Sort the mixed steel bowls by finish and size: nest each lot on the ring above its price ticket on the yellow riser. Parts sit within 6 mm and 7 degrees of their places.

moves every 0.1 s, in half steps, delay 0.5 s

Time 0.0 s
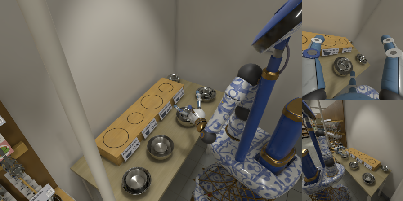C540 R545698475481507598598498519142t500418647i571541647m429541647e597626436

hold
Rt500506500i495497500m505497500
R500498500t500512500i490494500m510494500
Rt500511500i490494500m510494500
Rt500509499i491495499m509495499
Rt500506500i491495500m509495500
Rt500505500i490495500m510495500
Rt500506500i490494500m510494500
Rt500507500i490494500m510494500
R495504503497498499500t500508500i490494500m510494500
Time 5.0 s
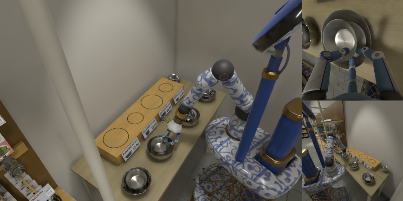C540 R512759459460588476576547545019t500482646i515509646m485508646e574632456

Rt500512498m507497500
Rt500513497i494496500
Rt500509497i493496499
Rt500510497i493495499
Rt500513495i493494499
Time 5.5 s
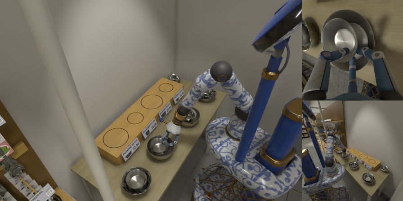C540 R512759458459588476576547545019t500482646i515509646m485508646e573632456

Rt500515493i492492496
Rt500516492i490488493
Rt500516490i490485492
Rt500516489i492483492
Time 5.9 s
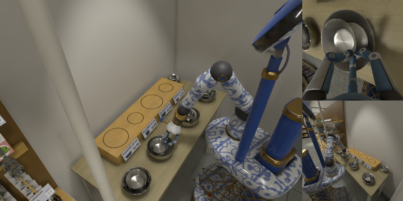C540 R512759458459588476576547545005t500492645i510507647m490507647e573632456

hold
hold
R500476500
R499450503
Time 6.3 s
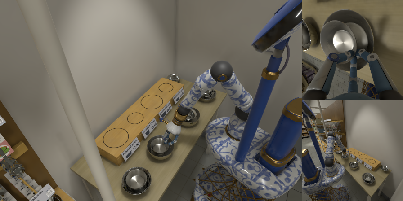C540 R512759458459588476576547545003t500496646i508508649m490509648e573632456

R497424507
R489412513500504500500
R474422534498514501500
R456440559498524501500
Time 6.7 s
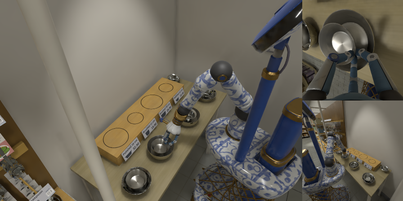C540 R512759458459588476576547545003t500496645i509507649m491510648e573632456

R444462574498528501500
R442476577501532502500e467516492
R441480580500532500500
R440478578500532500500
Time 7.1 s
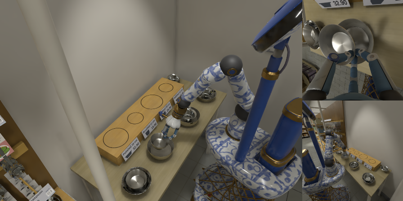C540 R511744460459588477577547544003t500496645i509507649m491511648e585626457

R439480581501532497500
R440480578501532497500
R440482578500532496500
R444484574500530496500
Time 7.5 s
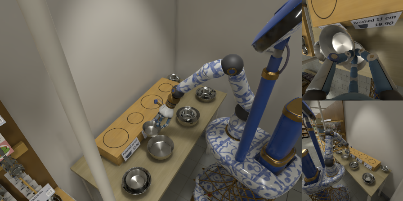C540 R500735475455588485584547527003t500496645i509507649m491511648e583627457

R455496557502522496500
R468506540501516497500
R485506521
hold
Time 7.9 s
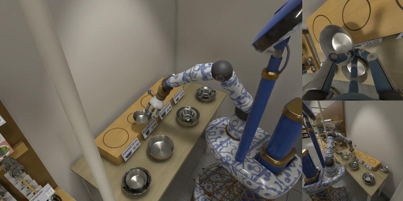C540 R486731493456590496589544506003t500496645i509507649m491511648e572633456

R502498499
R502498499501500502500
hold
R499502503
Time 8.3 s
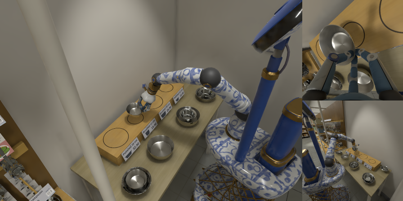C540 R476730507460592504591540490003t500496645i509507649m491511648e561642457

R498518513495500496500
R497536523491500494500
R496546521492500495500
R497544511493500497500
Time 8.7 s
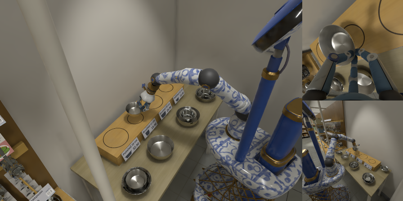C540 R476730507460591505591540489003t500496645i509507649m491511648e560642457

R499532505
R501520502
R502508499
R502502499
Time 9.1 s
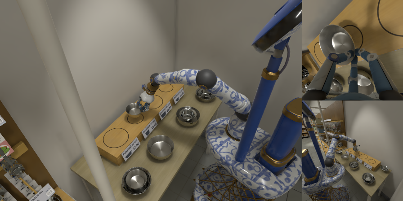C540 R475735510462593502592538488003t500496645i509507649m491511648e557646460

hold
hold
Rt500501499i497497497m501496499
Ri499499499m500499499
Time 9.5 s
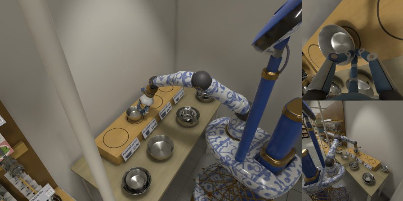C540 R475742511464593499592536487003t500496645i509507649m491511648e554649463

Rt500500499i501500500m499500500
R500500500t500500499i501500500m498501500
Rt500499499i502500500m498501500
Rt500499500i502501500m497501500
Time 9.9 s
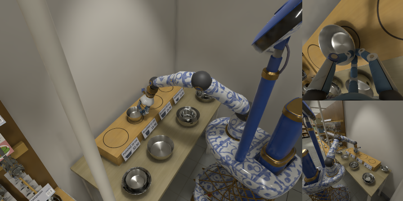C540 R475743511464593499592536487003t500496645i509507649m491511648e554649463

Rt500494500i506502499m495502500
Rt500488501i508504499m491502500
Rt500489501i506502499m493500500
Ri503501499m497498499
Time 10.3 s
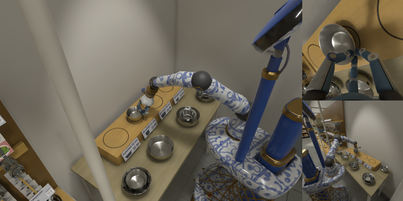C540 R475743511464593499592536487007t500494645i510508649m490512647e554649463

Rm500497499
Rt500499500
Rt500499500
hold
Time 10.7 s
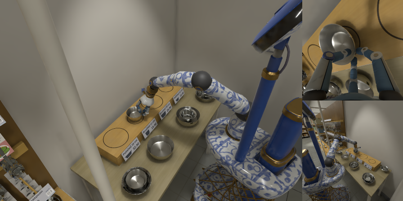C540 R475743511464593499592536487021t500485646i516510648m484513647e554649463

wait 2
R500498500500498500500
R500498500504490502500
R503498501508480505500
R503498501509474506500
R501498502507476508500
R500498500503486505500
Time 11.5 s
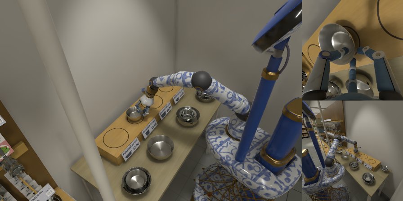C540 R475743511464593499592536487025t500480646i518510647m482511647e554649463

hold
hold
hold
R505488501
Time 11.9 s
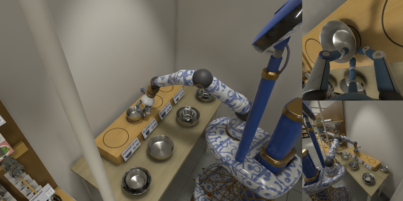C540 R475742511460592498592540503025t500480646i518510647m482510646e555648465

R512472500
R520456498500498500500e520478486
R530450491500496500500e532468483
R547470465499490505500
R567500441499484510500
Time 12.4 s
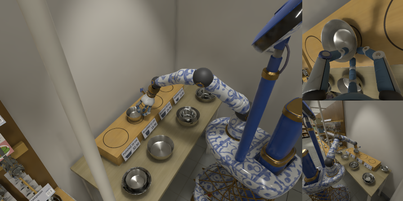C540 R475742511459591497591541507025t500480646i518510647m482510646e556647466

R573520428499480510500
R574526425498478508500
R572528426499478505500
R571528424499478503500
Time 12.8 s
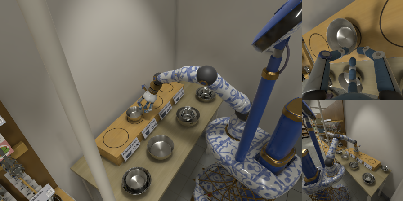C540 R479734510459591496591542508025t500480646i518510647m482510646e561642464

R572528422499478498500
R571528424501478495500
R569528425502478492500
R564530428504480491500
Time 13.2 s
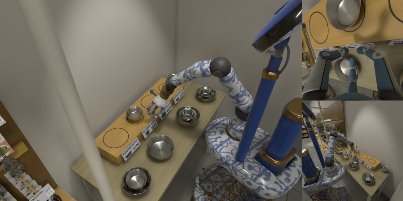C540 R494736495452587489585549520025t500480646i518510647m482510646e575631464

R550534444502484492500
R534532463500488493500e488504488
R516522483e487506489
hold
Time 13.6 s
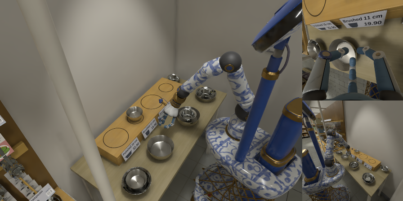C540 R510742478454587482580549534025t500480646i518510647m482510646e585625464

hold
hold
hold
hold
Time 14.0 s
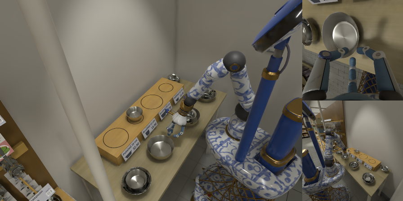C540 R522749465461590478578544545025t500480646i518510647m482510646e587625462

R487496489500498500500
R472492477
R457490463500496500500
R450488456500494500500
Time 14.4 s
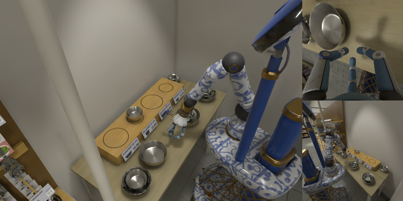C540 R522750465462590478578544545025t500480646i518510647m482510646e587625461

R455498460500494500500
R466510471
R482508485
hold
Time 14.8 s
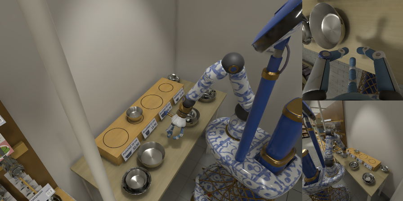C540 R519749463462590478577544546025t500480646i518510647m482510646e586625460

hold
hold
R497518499
R492536495498498501500
